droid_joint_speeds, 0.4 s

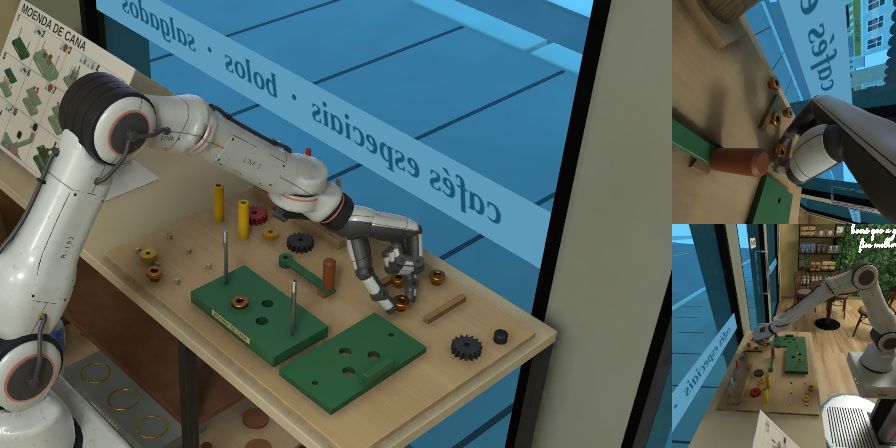R joints 0 25 105 -83 33 46, 719 -124 35, -1 -53 -85, 100 -5 2, 12, tips 22 43 176, 22 89 178, 10 64 89, -14 61 80, -31 59 72. Torso joints 506. Base. Camera -379 -1063 1176, 58 58 -57, 73 -68 5

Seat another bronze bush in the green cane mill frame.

[0.00, 0.00, 0.00, 0.00, 0.00, 0.00, 0.88, -0.001, -0.019, 0.003, -0.002, 0.017, 0.003, 0.000, 0.000, 0.000, 0.000, 0.000, 0.000, 0.000, 0.000, 0.000, 0.000, 0.000, 0.000, 0.000]
